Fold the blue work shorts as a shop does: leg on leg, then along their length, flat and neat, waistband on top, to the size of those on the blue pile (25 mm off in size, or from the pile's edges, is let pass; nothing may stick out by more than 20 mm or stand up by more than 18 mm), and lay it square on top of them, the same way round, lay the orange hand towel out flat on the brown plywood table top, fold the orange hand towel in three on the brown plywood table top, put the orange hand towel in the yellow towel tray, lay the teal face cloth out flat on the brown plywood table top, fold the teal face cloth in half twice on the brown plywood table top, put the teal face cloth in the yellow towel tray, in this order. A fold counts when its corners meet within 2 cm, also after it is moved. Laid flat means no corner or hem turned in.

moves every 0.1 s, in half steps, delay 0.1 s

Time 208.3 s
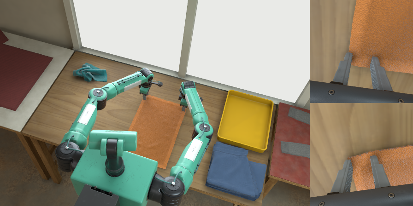C553 R562940569500600501467501405027e575869477 L500940591500600500467500406028e434866528

R498504492 L498506492
R498506492498500500496 L496504492500500500496
R498506492 L496504492
R498506492500500500496 L496504492500500500495
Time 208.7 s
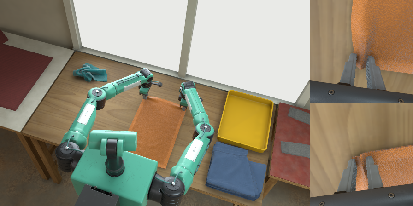C553 R562940568500600500468500405017e576870476 L500940590500600500467500406017e433865528

R498504490 L496504492
R498504490500500500493 L496506492500500500494
R498506490498500500493 L496504490500500500494
R498506490 L496504490
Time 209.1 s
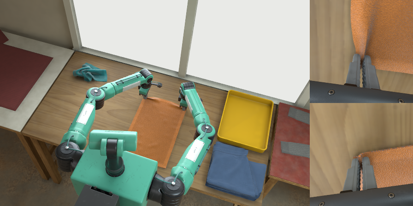C553 R562940567500600501467500405005e577870475 L500940589500600501467501406005e431865528

hold
R498506492
R498506494500500500490 L498506496
hold
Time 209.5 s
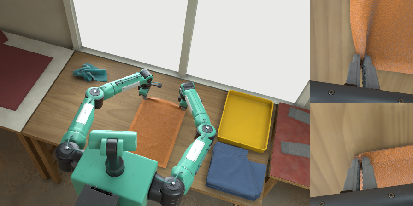C553 R561940567500600501467501405004e578870475 L499940588500600501467501406005e430865529

hold
R500502494 L496502494498500500500
R498496492 L496496492
R498488490498502500500 L496486490
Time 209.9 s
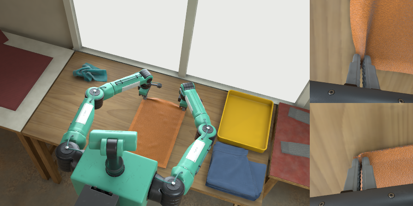C553 R561939566500600501467501405004e579869474 L499940588500600500467500406005e429865529

R498476488 L494474486
R496464484 L491462482
R491458480 L491456476
R489458474 L489454474
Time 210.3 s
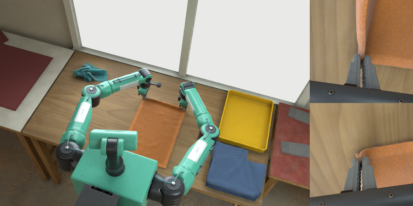C553 R560933563500600500467500406004e583866473 L498933585500600500467500406005e424861530

R489458470 L487456470
R489458468 L487460468
R487458466 L489460468
R487460464 L487462466e480476505
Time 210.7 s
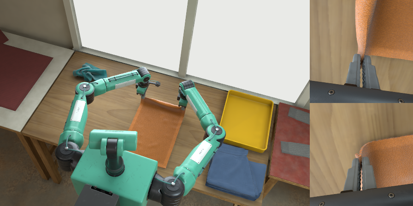C553 R558925557500600500467500406004e590863469 L496925578500600500467500406005e416857531

R487460464498500500500 L487460464
R487460462 L485458462
R485460462 L487458460498500500500
R485462460 L485464460
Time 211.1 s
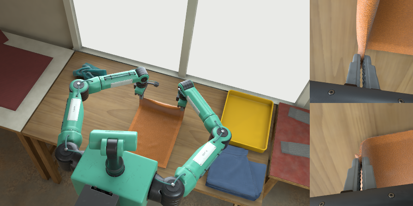C553 R556917550500600500467500406004e596859465 L493916571500600500467500406005e409852531

R487468460 L485470460
R487480460 L485478462
R485492460502500500500 L487490462502500500500
R485506462504500500500 L487506462504500500500
